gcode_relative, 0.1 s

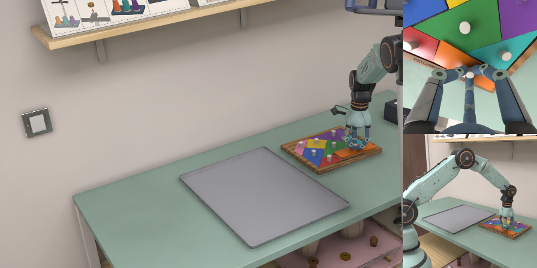R 531 -218 41, 4 4 -100, -11 -99 -4, 8, tips 0 -12 146, 11 6 145, -11 5 145. Base. Camera -688 1005 965, 80 -40 -45, -49 -87 -9

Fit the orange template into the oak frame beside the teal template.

G91 G1 X0.0 Y0.0 Z3.4 A0.0 B0.0 C0.0 S0.0
